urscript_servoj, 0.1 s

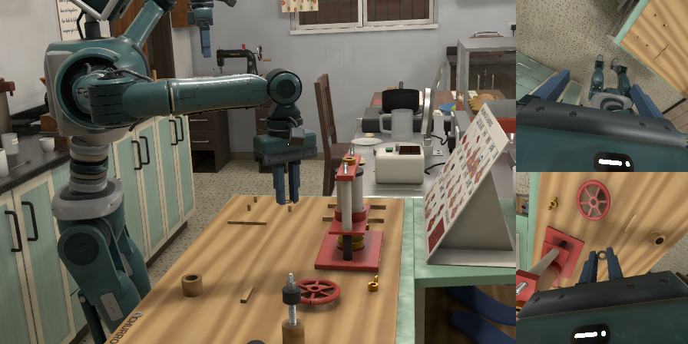R joints 106 80 -105 82 -88 91 -107, 419 -543 1072, 0 0 -100, -95 -33 0, 18. L joints 143 43 -103 114 -45 98 -111, 316 157 1295, 0 0 -100, 0 -100 0, 110. Torso joints 484. Base. Camera 243 -1668 1442, 11 96 -27, 99 -13 -6
servoj([1.8512, 1.4015, -1.8361, 1.4362, -1.5283, 1.5926, -1.8738]) # right
rq_move(214) # right
servoj([2.4972, 0.7574, -1.7899, 1.9821, -0.7937, 1.7087, -1.9347]) # left
rq_move(0) # left
set_torso([0.484])
set_base([0.000, 0.000, 0.0000])

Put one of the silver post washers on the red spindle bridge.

servoj([1.9272, 1.2472, -1.8962, 1.2985, -1.4734, 1.6176, -1.7504]) # right
rq_move(234) # right
servoj([2.4973, 0.7577, -1.7897, 1.9810, -0.7929, 1.7095, -1.9353]) # left
